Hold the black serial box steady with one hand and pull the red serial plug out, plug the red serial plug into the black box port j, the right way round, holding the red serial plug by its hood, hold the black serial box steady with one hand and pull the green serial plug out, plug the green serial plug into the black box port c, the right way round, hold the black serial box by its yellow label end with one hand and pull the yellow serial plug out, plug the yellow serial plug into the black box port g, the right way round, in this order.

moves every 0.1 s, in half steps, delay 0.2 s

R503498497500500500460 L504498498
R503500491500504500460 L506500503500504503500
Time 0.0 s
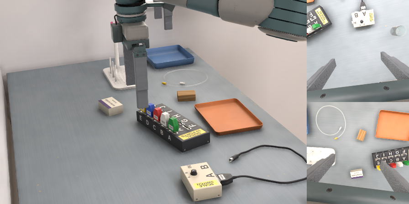C524 R506606649500600500522500402128e566551708 L488612520500600500522500402128e563556480

R501506482500510500460 L510506510503510506500
R499514463500522500460 L517512522505518513500
R497524445500534500460 L526520533509528520500
R494532428500544500481 L531524543510534524500
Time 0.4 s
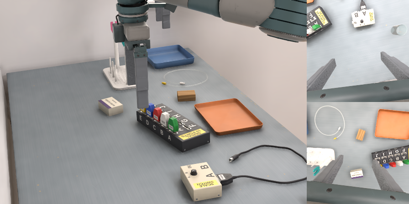C524 R505607648500600500519500402068e566551707 L489613521498600500519501402128e564556479

R493536421500550500500 L536528549512538525500
R492538418500552500500e458484446 L537528552513540527500
R492538418500552500500 L538528553513540527500
R492538418499552501500 L538526556513542527500
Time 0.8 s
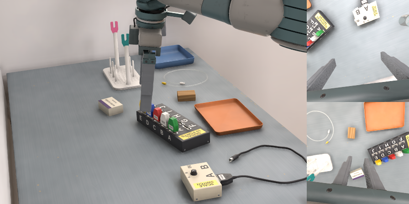C524 R504613635501600500491500400034e559549700 L494618529485598508497507400128e568559468

R494538417499552501500 L538526556513542527500e519530454
R494538417499552501500 L539528554512542525500
R492538418499552501500 L539526554512540525500
R494540420500552500500e459490430 L539526554512540525500
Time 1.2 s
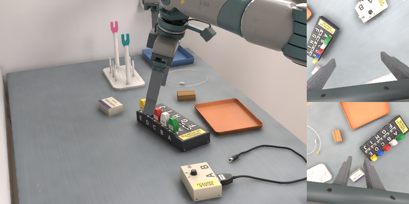C524 R503619624500600500466500406034e555548693 L499622537474595518476511404128e571562461

R494542422500552500500 L539526554513540527500
R493544424500552500500 L539528554513542527500
R493548427499552501500 L539528551513542527500
R494554428499546501500 L539530551513542527500
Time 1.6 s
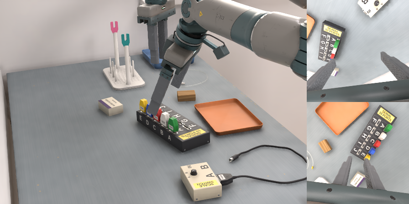C524 R501627610501600500438501422034e547546680 L505627547465588532451512414128e574570454

R494562428500540503500 L538530550513540527500
R495570427499532501500 L536530549512538525500
R494578428499526501500e460528426 L535530544512536525500
R494572439499518501500 L536536546510532521500
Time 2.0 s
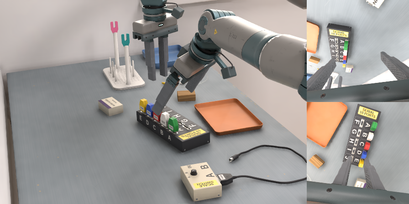C524 R500636598500600501421501439034e541548669 L511632555462580545431508428128e576578449

R496556455499512501500 L539544549509526517500
R498534473499508501500 L542556551506522514500e493554504
R501518487e491510486 L544566553505518513500e490558510
L538562547504516510500e490554513
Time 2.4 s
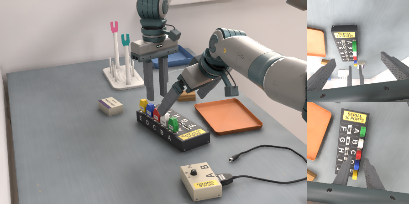C524 R499646590500600500416500446034e537551662 L515638561462575554421504439128e576585447

L531550535504512507500
L519530521503508506500
hold
hold
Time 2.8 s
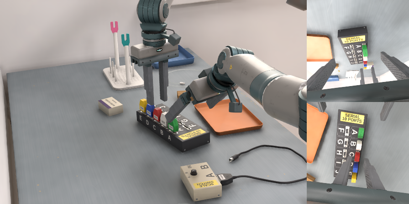C524 R499648589500600500415500447034e536551660 L521648569462571559416500446128e575595449

hold
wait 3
R503496500
R503494500
L504498501
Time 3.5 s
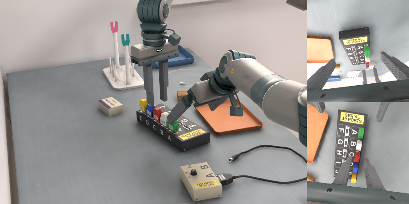C524 R499648589500600500415500447034e536551661 L521649569462571560415500447128e575595449

hold
hold
hold
R501500501
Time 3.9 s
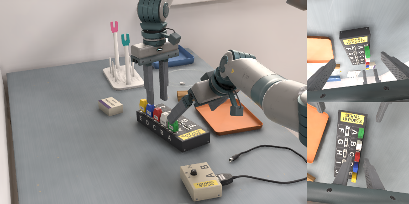C524 R499647589500600500415500447034e537551661 L522649569462571560415500447128e575596449

R503506503 L501506501
R502514504 L501516501
R500524506 L500532503
R499532507 L500546503
R500538506 L499558504
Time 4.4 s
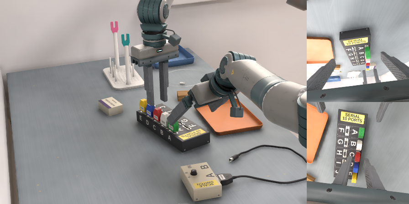C524 R499649590500600500415500447034e536552661 L522651570462571560415500447128e575597449

R500540503 L499564504
R503540500 L500566506
R503536500 L499562504
R503532500 L499550504
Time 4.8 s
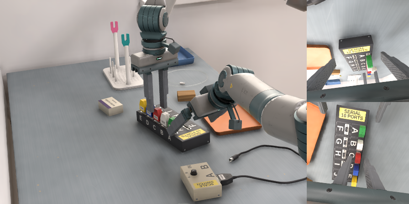C524 R498655590500600500415500447034e535555661 L521659570462571560415500447128e575603450

R503526500e490528496 L500538503
R503516500e491526497
R503508500e494518497 Le497502503
L503502500
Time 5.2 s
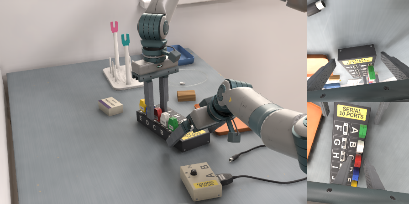C524 R498660590500600500415500447034e534558660 L521668571462571560415500447128e575609451

hold
hold
L501498501500500500460
L501498501500500500460
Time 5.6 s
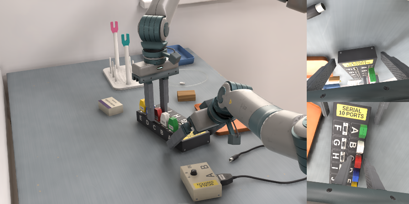C524 R498661590500600500415500447034e534560661 L521669571462571560415500447128e575610452

L501498501500500500460
L503498500500500500490
L503500500500500500490
L503508500499500499490
L503518500497500497500
L503520500497500494500
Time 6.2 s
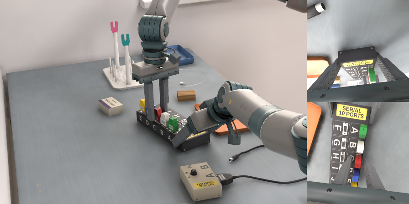C524 R499661590500600500415500447034e534560661 L521669571462571560415500447096e575610452

R500500500
hold
hold
hold
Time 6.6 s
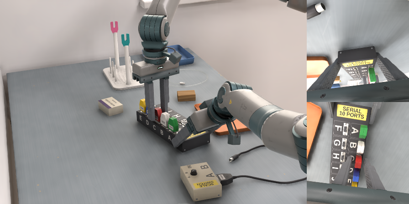C524 R499661590500600500415500447034e534560661 L521669571462571560415500447096e575610452

hold
L503520500
hold
hold
hold
R500500500500502500466
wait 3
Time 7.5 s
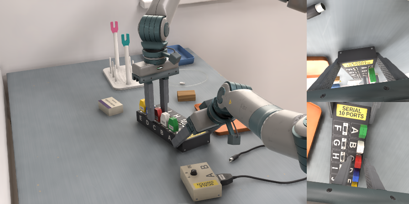C524 R499661590500600500415500447014e534560661 L521669571463571560415500447096e575610452

R499496501496500496500
R499492501486500492500
R499490501
R499488501499500501500
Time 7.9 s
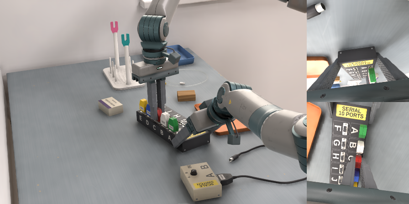C524 R499661590502600498415500447014e534561662 L521669571463571560415500447096e575610452

R499488499517500511500 L503518500497500497500
R500488497527500518500
Re492488462
R499488499501500501500
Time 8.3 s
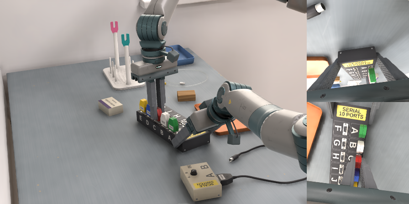C524 R499661590501600499415500447014e534561662 L521669571463571560415500447096e575610452

R497488503484500490500
R497488503473500485500
R497486503
R499486501499500501500
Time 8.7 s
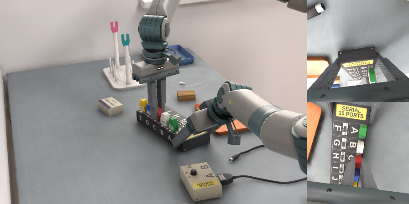C524 R499660590502600499415501447014e533563663 L521669571463571560415500447096e575609452

R500492500512500508500
hold
hold
hold
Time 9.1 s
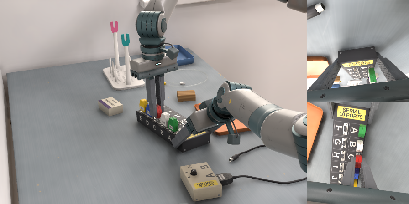C524 R498659590501600498415500447014e534563664 L521669571463571560415500447096e575609452

L503518500
hold
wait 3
R501500499
hold
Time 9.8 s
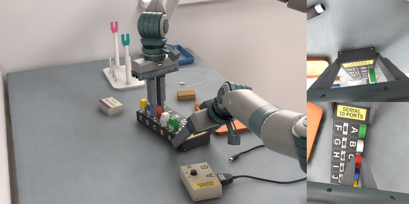C524 R498659590500600500415500447014e533562662 L521669571463571560415500447096e575610452

hold
R501490501
R501478501
R501454501
R502438507
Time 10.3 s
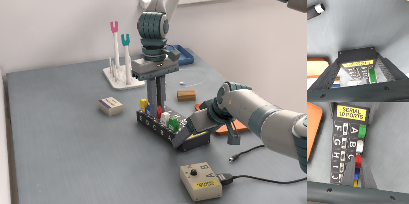C524 R498659590500600500415500447014e533562662 L521669571463571560415500447096e575610452

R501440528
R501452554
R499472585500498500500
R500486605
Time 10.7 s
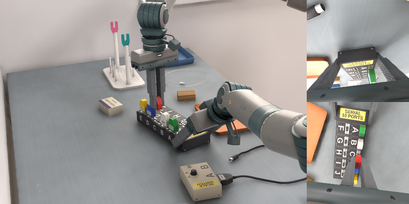C524 R498651591500600500415500448014e535558664 L521669571463571560415500447096e575610452

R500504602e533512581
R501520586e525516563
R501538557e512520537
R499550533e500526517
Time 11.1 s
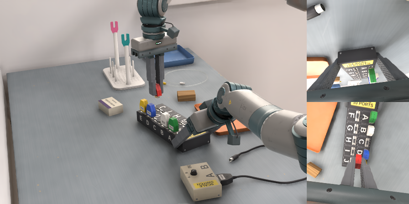C524 R498648606499600499415499447014e540558677 L521669571463571560415500447096e575610452

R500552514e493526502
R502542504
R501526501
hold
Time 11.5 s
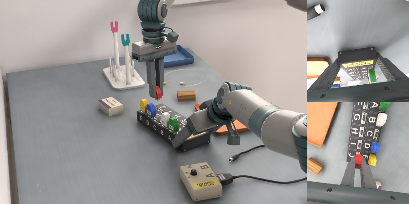C524 R498654613500600500415500447014e542562682 L521669571463571560415500447096e575610452

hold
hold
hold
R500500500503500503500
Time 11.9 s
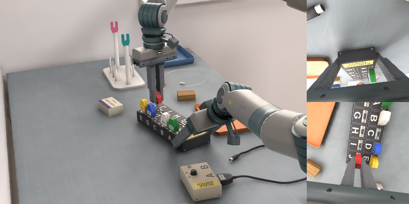C524 R498658613500600500415500447014e541563682 L521669571463571560415500447096e575610452

R500500500507500504500
R500500500514500508500
R500502500517500511500
R499500501517500511500
R499500501516500510500
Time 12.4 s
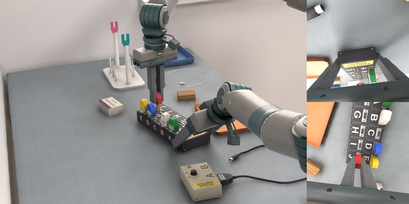C524 R498658614497600504415500447014e540562679 L521669571463571560415500447096e575610452

hold
hold
hold
hold
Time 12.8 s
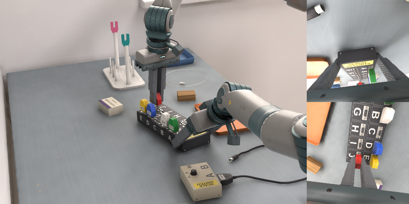C524 R498658614492599512415500447014e539560676 L521669571463571560415500447096e575610452

R501500501
R503502500
R503508500
R503512500e494518500
R500516500e493528504
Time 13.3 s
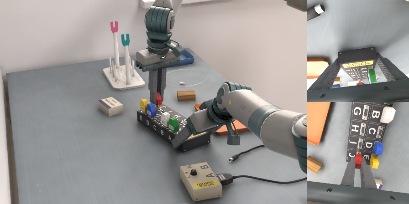C524 R498658614492599513415500447014e539560676 L521669571463571560415500447096e575610452

R501520501e493534507
R501524501
R501528501
hold
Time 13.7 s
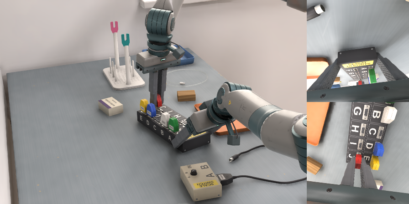C524 R498660614492599513415500447014e538564677 L521669571463571560415500447096e575610452

R501520501
R501512501
R501504501
R501500501
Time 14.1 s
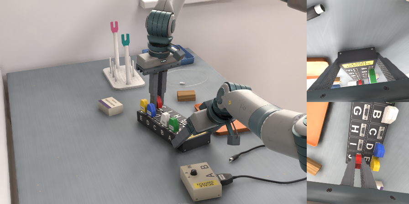C524 R498661614492599513415500447014e538564677 L521669571463571560415500447096e575610452

R501496501
hold
hold
hold
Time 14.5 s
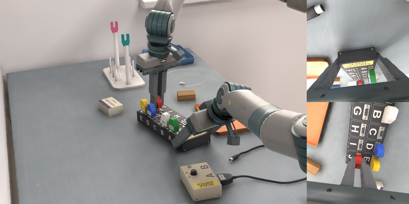C524 R498661614492599513415500447014e538564677 L521670571463571560415500447096e575610452

R501496501500502500520
hold
hold
R501498499
R501494499
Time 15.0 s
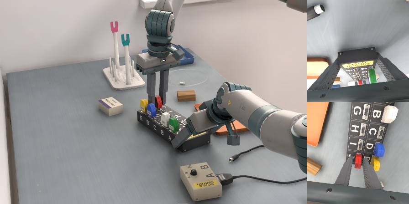C524 R498661614492599512415500447034e538564677 L521670571463571560415500447096e575610452

R501486499
R501468499
R501448499
R504440487
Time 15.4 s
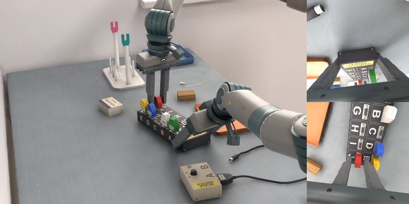C524 R498660614492599513415500448034e539563677 L521670571463571560415500447096e575609452

R511446469499500499500
R518464440494500497500e489480462
R526480409491500495500e480486442
R533492387490500493500e473494427
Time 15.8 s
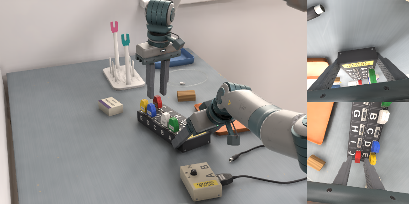C524 R498652612492599512415500448034e540560677 L521670571463571560415500447096e575610452

R537498375490500493500e470500419
R537500372488500492500e470504416
R537498372487500493500
R533506387490500493500
